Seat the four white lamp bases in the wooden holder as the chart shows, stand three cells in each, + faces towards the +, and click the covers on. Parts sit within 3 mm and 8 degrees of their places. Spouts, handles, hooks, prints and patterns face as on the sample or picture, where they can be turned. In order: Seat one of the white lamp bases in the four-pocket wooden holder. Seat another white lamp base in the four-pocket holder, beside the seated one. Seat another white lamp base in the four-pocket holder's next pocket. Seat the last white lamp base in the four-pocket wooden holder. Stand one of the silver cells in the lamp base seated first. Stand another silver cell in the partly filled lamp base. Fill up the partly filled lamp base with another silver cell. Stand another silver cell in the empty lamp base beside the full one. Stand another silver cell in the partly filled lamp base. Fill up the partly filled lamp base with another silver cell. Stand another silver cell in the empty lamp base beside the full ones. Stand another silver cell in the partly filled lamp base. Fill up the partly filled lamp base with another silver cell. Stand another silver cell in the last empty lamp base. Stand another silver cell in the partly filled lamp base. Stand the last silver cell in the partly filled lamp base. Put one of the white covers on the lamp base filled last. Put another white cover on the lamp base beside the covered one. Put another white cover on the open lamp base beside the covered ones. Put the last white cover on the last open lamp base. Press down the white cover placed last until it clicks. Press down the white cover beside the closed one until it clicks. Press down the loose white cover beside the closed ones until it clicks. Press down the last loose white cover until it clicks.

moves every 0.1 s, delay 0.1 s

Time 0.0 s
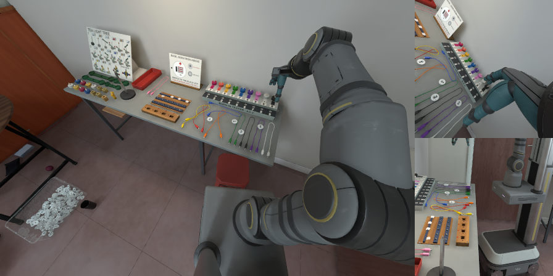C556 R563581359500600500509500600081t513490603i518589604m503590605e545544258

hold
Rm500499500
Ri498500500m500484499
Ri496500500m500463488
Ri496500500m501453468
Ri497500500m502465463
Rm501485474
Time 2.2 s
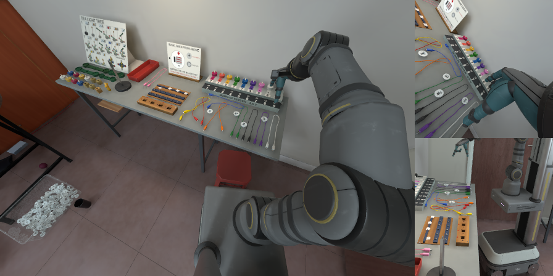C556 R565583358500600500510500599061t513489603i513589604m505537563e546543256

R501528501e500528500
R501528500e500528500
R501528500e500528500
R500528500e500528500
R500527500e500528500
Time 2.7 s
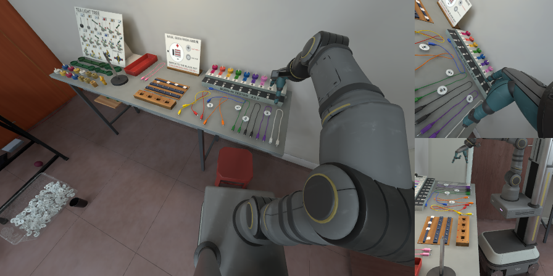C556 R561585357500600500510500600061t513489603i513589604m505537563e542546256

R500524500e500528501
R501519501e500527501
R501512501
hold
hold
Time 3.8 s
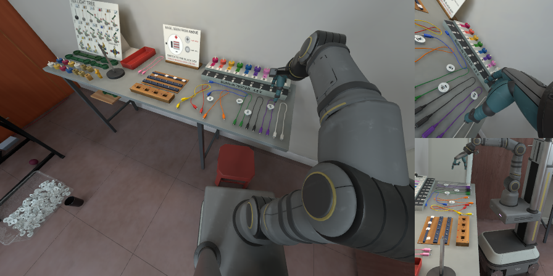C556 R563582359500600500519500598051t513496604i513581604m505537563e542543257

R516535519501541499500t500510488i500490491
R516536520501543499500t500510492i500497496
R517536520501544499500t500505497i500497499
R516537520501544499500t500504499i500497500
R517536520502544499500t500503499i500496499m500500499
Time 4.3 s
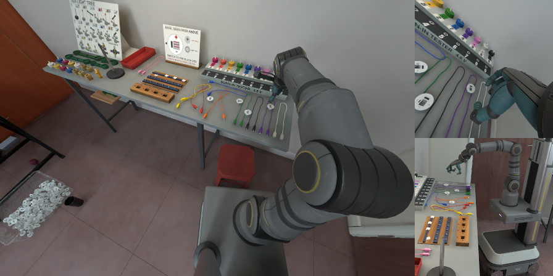C556 R569595366501600499567500574026t513513591i513566591m505537563e543544267

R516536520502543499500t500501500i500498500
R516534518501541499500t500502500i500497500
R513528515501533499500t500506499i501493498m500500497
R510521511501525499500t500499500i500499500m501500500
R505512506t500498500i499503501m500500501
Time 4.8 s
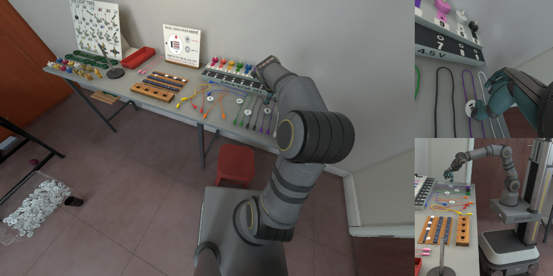C556 R575609373501600500596499527019t513517590i514560591m505537561e544549286

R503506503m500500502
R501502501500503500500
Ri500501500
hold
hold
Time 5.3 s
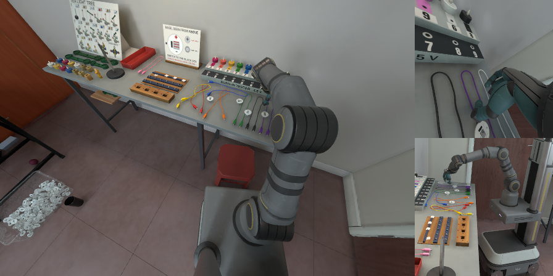C556 R576612375502600500599498514023t513515590i513563592m505537562e544552291

R498500497
R494500493
R487499485500501500500
R481498478
R476498473500502500500
R475498472500502500500
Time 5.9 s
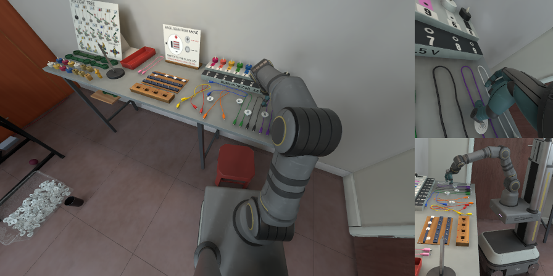C556 R573612371502600501599498514023t513515590i513564592m505537562e543550288

R479498476499502500500
R485499482
R492499490499501500500
hold
R499500498
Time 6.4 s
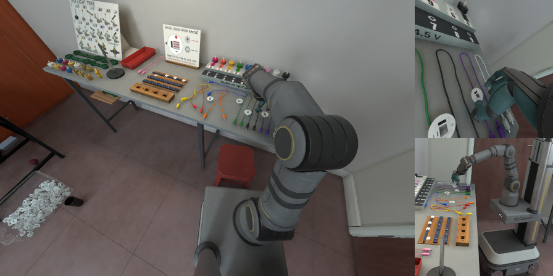C556 R565611363502600500599498512023t513515590i513564592m505537562e541547281

hold
hold
hold
R503505502
R505510503
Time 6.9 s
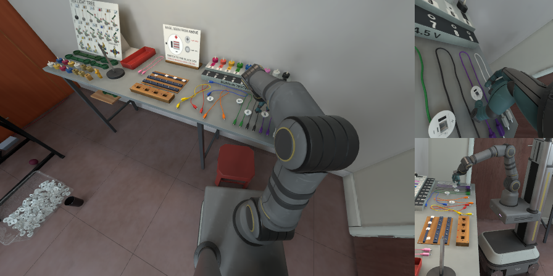C556 R565611362502600500599498511023t513515590i513564592m505537562e541547280

R505514503
R504514502
R502510501
hold
hold
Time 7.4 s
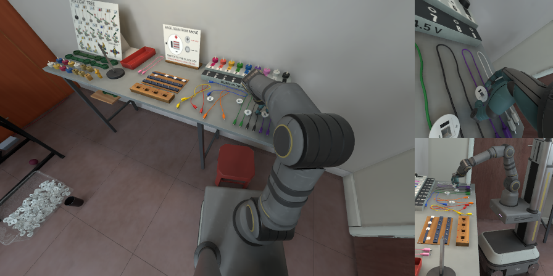C556 R566616363502600500599498511023t513515590i513564592m505537562e541547282

Rt500502500i500497500
R501500501t501508500i501492500
Rt501509500i501493500
Rt500502500i500498499m500500499
Rt500502499i500497498m500500497
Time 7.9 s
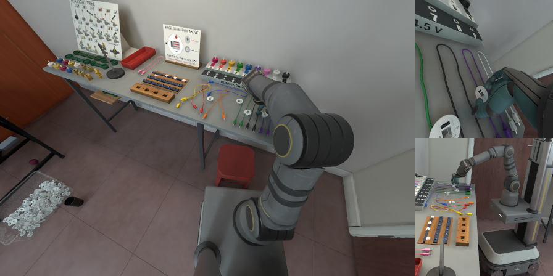C556 R566616363502600500599498511016t514519591i514559592m505537562e541547282

hold
Rt501504499i501496499m500500497
R500500500t501505499i501495499m500500497
Rt501506498
Ri501494498m500500497
hold
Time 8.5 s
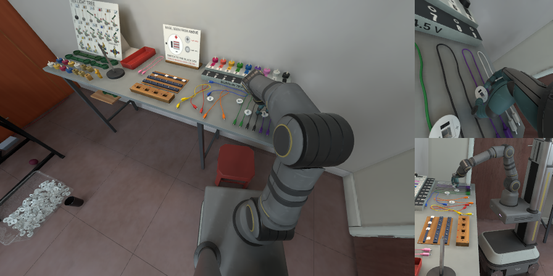C556 R566616363502600500599498511017t514519591i514559592m505537558e541547282

hold
R500497500m500500498
R500493500
R499484500500499500500
R495477499500496500500t500506498m500501498
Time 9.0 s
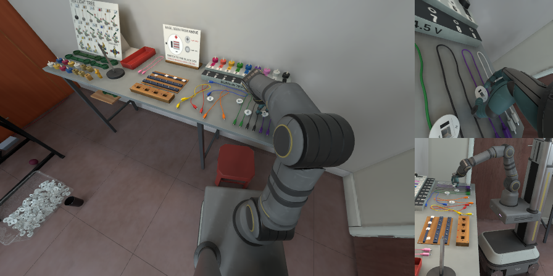C556 R566615363502600500599498511016t514519590i514559592m505537554e541547282

R480477495500485500500
R464480491500473500500
R451488487500463500500
R444494486500457500500
R442498485500455500500
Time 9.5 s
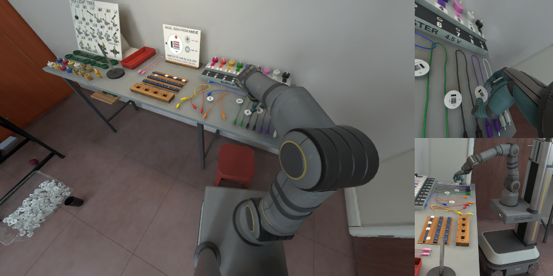C556 R555608361502600501592498539017t514519590i514559592m505538552e540545273

R440499485500454501500
R440499484500455501500
R440500484500455501500
R440500485500455500500
R440500485500454500500
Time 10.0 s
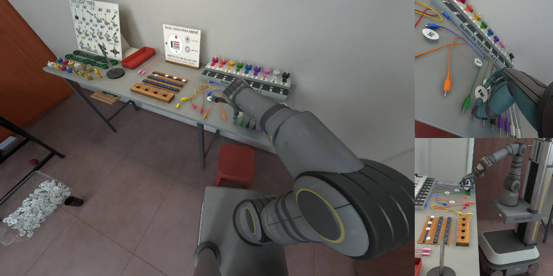C556 R531608355501600502552498585017t514519590i514559592m505538552e541543258

R441499485500454500500
R441499485500454501500
R442499486500456501500
R446500487500458501500
R456500489500466501500
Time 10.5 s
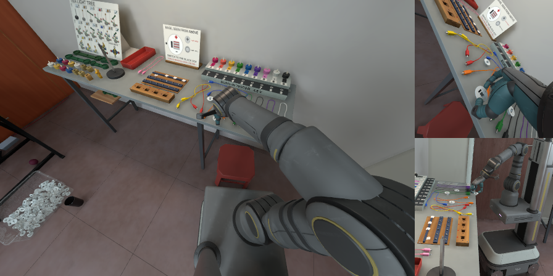C556 R507607349501600502493498600017t514519590i514559592m505538552e543543252

R468500492500475501500
R481500496499485501500
hold
R497499500
hold
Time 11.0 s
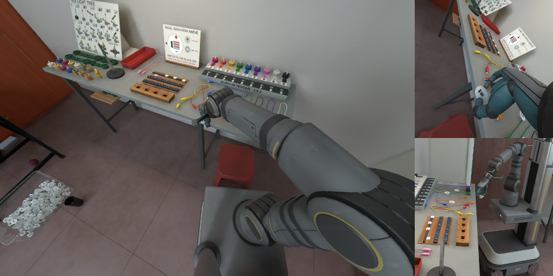C556 R497608346499600502465498594017t514519590i514559592m505538552e544543254

R501499500500500500500
hold
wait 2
B500505497
B501513492
B502523486
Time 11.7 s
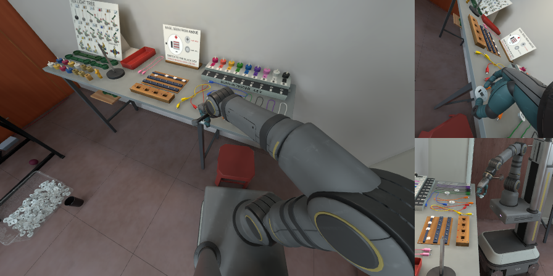C556 R497607346499600502465498594017t514519590i514559592m505538552e544543254

B503532481
B503541475
B504549470
B505556466
B506561463
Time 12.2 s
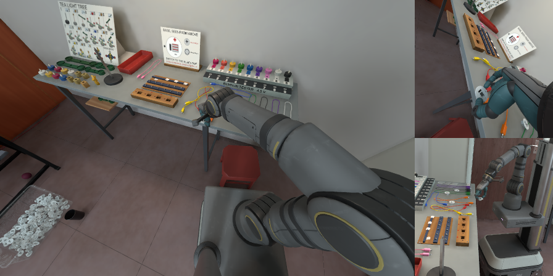C556 R496610345499600502466498594017t514519590i514559592m505538552e543546252

B506565461
B506568459
B507570457
B507570457
B507569458
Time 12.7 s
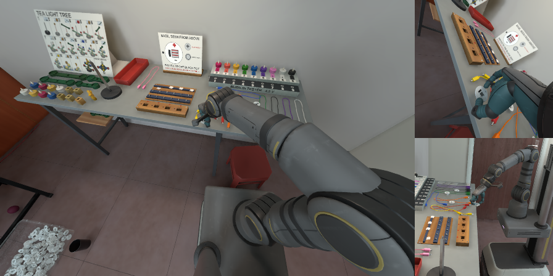C556 R494608347499600502466498594017t514519590i514559592m505538552e541544254

B506567459
B506564461
B506559465
R501500501 B505552469
B504545472
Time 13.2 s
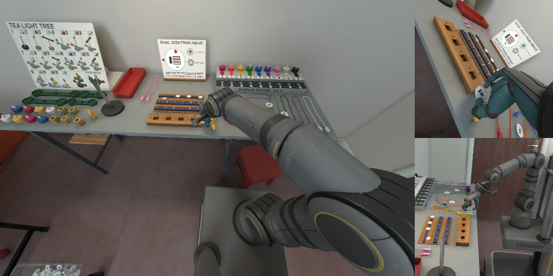C555 R497609347499600502465498594017t514519590i514559592m505538552e544544255

B503537477
B502528483
B501519489
B500509494
hold
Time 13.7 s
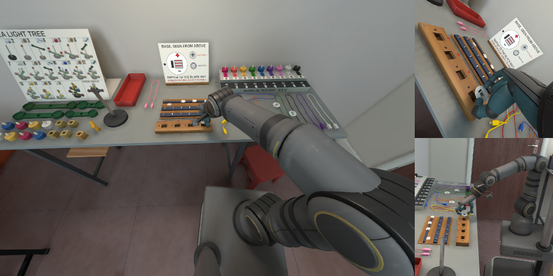C556 R498609345499600502464498593017t514519590i514559592m505538552e546544253

hold
hold
hold
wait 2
R500502500500501500500
R500504500
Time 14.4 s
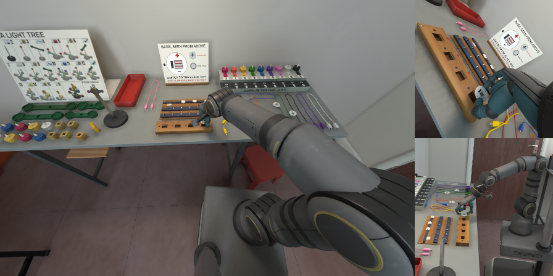C556 R498609345499600502464498593017t514519590i514559592m505538552e547544253

R500506500499502501500
R500507500499502501500
R500507499499502501500
R500508499
R500507500
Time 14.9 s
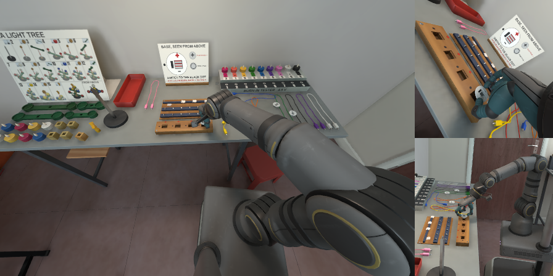C556 R498611344499600501466499594017t514519590i514559592m505538552e546544253

R500507500
R500507501
R501507500
R501507501
R501506500
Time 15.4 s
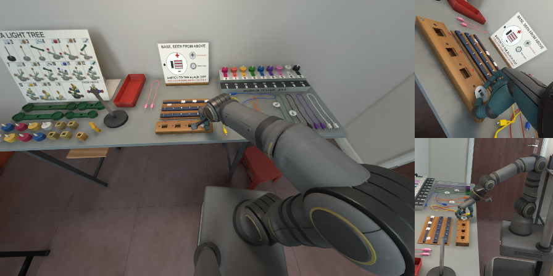C556 R498614344498600501466499594017t514519590i514559592m505538552e546544254

hold
hold
hold
hold
R500500501t500504499i501496499
Rt500502500i500498500
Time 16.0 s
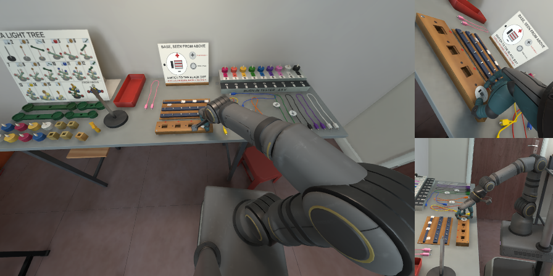C556 R498615344498600501466499594017t514519590i514559591m505538552e546544254

Rt500499500i500501500
Rt500498500i500502500
R501500500t500497500i500503500
hold
hold
hold
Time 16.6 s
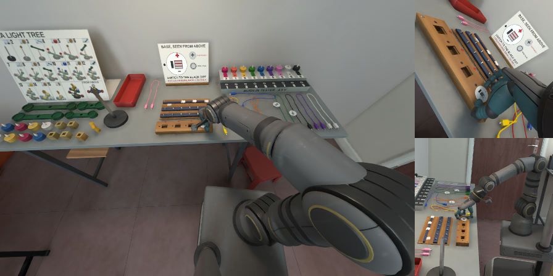C556 R498615344498600501466499594021t514516591i514562591m505538552e546544255

R501501501i499501500
hold
hold
Ri500501500
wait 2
R500499500t499500500
R501496501500501500500t499499500i500501501
R506491501500503500500
R514486503500506500500i500501500m500499502
R530488506500513500500m500500505
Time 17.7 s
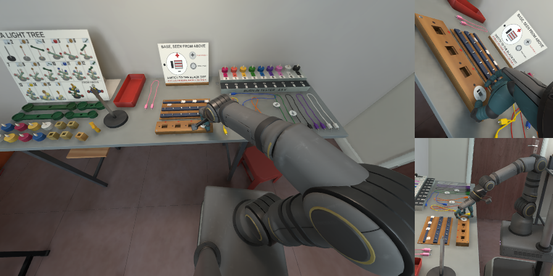C556 R499614344498600501468499595023t513515590i514564592m505538553e546544254

R546493509500520500500m500500505
R559498511500525500500m500500505
R566500511500528500500m500500504
R569501512500529499500m500499504
R570501512500530499500
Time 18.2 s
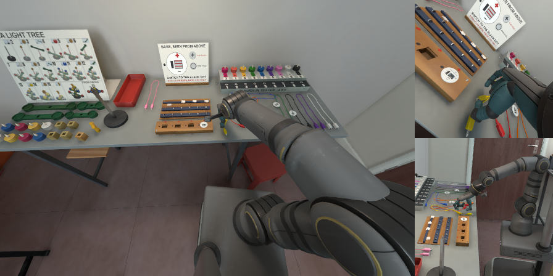C556 R518612348498600501496499600023t513515590i514564592m505537560e547545250

R570501513500530499500
R570501513500530499500m500500501
R570501512500530499500
R570501512500531499500
R570501512500531499500
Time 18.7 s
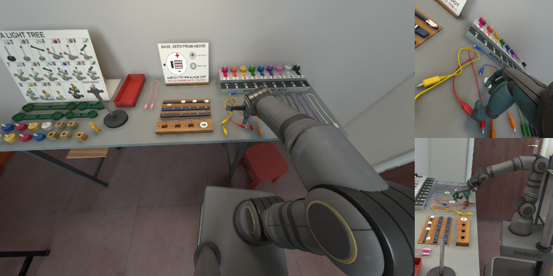C556 R545612353499600501536499593023t513515590i514564592m505537562e545544251

R570501513500530499500
R570501513500530499500
R570501513500530499500
R570501512500530499500
R569501512500530499500
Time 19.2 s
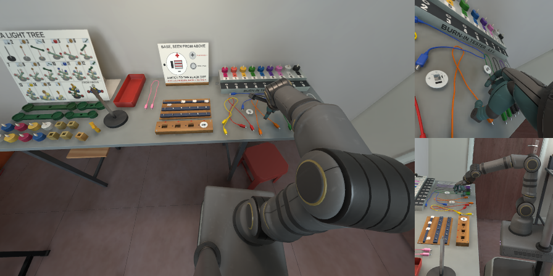C556 R573612358500600501571499571023t513515590i514564592m505537562e545544261

R567501511500529499500
R561501511500526499500
R549501508500521499500
R535500506501515499500
R521500504
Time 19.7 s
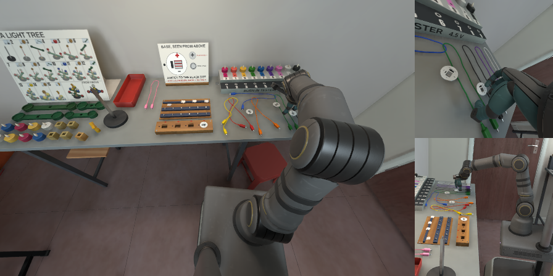C556 R596613362501600500591499541023t513515590i514564592m505537562e548547276

hold
R503500501
hold
hold
R501505502
R503510504499500500500
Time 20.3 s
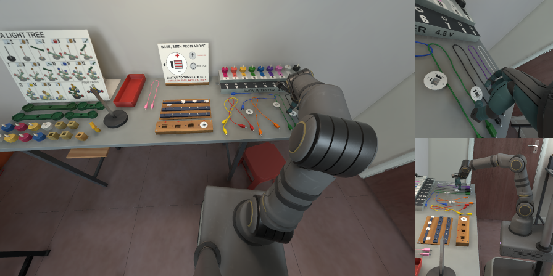C556 R600613363502600501593498536023t513515590i514564592m505537562e550548279

R503513504
R503513503
R501510501
hold
hold
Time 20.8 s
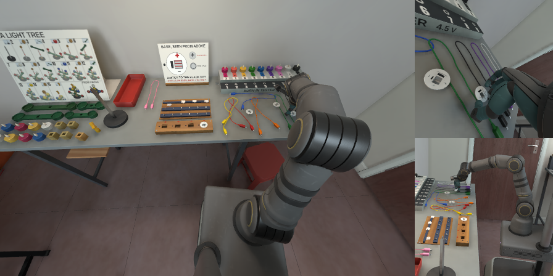C556 R601617364502600500593498536023t513515590i514564592m505537562e550549281

Rt501502500i500497500
Rt501508500i500492500
Ri500495500
Rt500502499i500498499m500500499
Rt500502499i501498498m500500497
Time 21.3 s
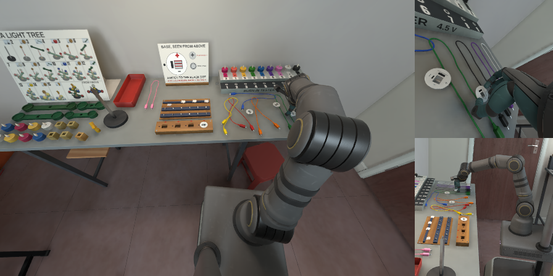C556 R601617364502600500593498536016t514520591i514560592m505537562e550549281

Rt500502499i501496499
Rm500500497
Rt500503499m500500497
Rt500504499i500496499
Rm500500498
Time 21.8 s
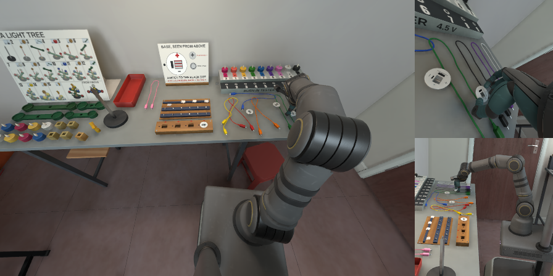C556 R601618364502600500593498536016t514519590i514559591m505537558e550549281

hold
hold
R501497500
R500493500
R499485500
R495477500500498500500
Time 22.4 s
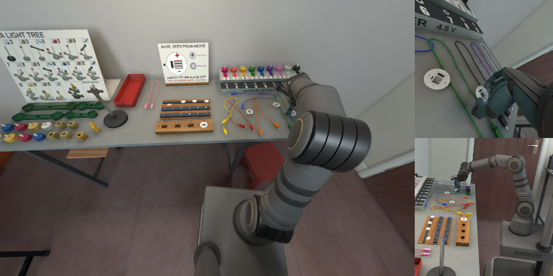C556 R601616364502600500593498536016t514519590i514559592m505537556e550549281

R480476498500492500500
R463479494500485500500
R447486491500479500500
R439493489500476500500
R435497488500474500500
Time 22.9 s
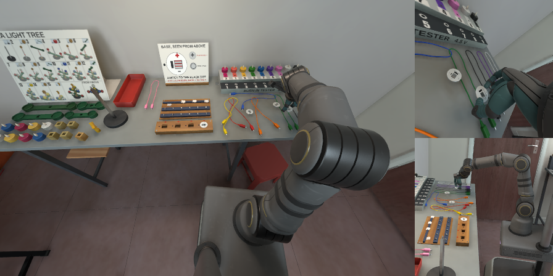C556 R589609362502600501586498551016t514519590i514559592m505537556e548546273

R433499488500473500500
R432500488500473500500
R432500488499473501500
R433500488499473501500
R432500488499473501500
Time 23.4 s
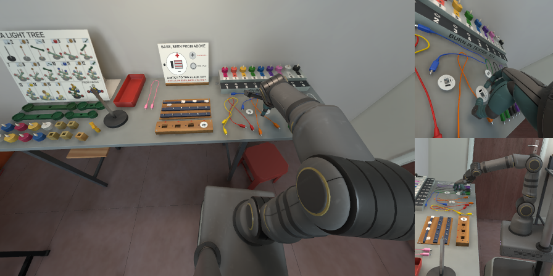C556 R562608357502600502562498578016t514519590i514559592m505537556e544544259

R433500488500473501500
R432500488500473501500
R433500488500473501500
R433500488500473500500
R433500488500473500500
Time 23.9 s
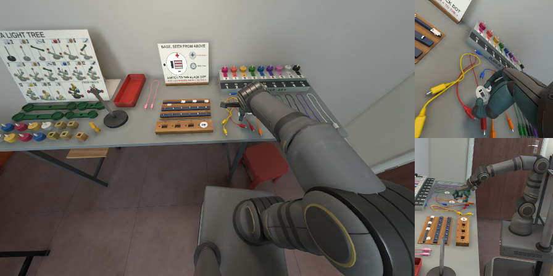C556 R536608352501600502530498595016t514519590i514559592m505537556e544544251

R433500488500473500500
R432500488499473501500
R432500488499473501500
R432500488499473501500
R433500489500473501500
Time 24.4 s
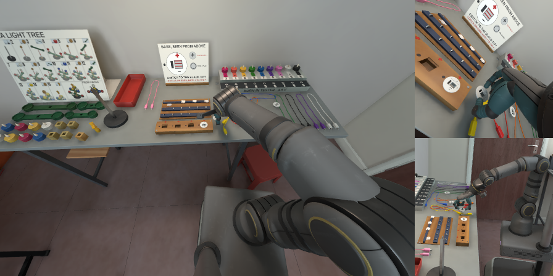C556 R509609348501600502493498600016t514519590i514559592m505537556e545544251

R436500489500474501500
R443501490500476501500
R457504492500482501500
R472507495500488501500
R486507498
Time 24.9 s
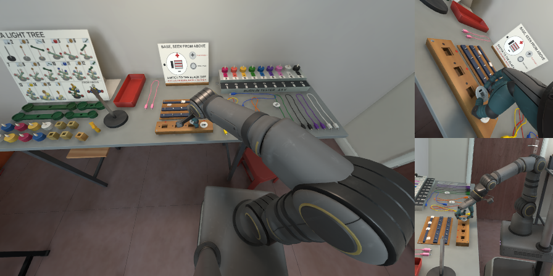C556 R486609343500600502463498593016t514519590i514559592m505537556e543544256

hold
hold
R500501500
hold
R501500500
hold
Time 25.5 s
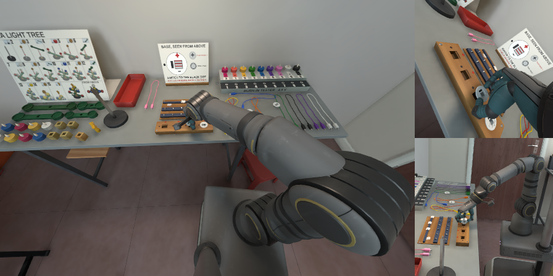C556 R484611343499600502459498591016t514519590i514559592m505537556e542544258

hold
hold
R502499501
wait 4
R501501501
R501502502500498500500
R502504502
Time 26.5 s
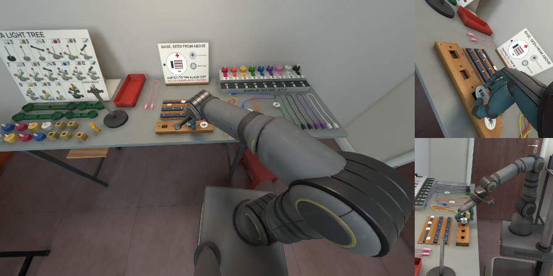C556 R484611343499600502459498591016t514519590i514559592m505537556e542544258

R502505502500498501500
R501506501
R501506501
R500506501
R500506501
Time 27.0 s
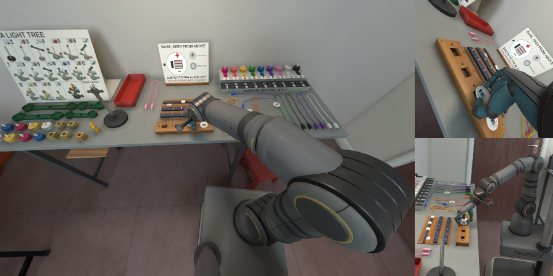C556 R484613344498600502457498590016t514519590i514559592m505537556e542544259

R500506500
R501506500
R501505500
hold
hold
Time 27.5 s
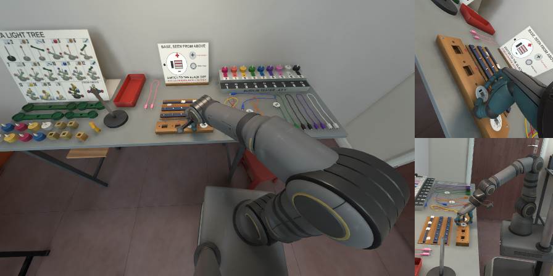C556 R484615344498600502457498590016t514519590i514559591m505537556e542544259

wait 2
R501500500t500503500i500497499
Rt500501500i500499500
Rt500499500i500501500
Rt500498500
Rt500497500i500502500
Ri500502500
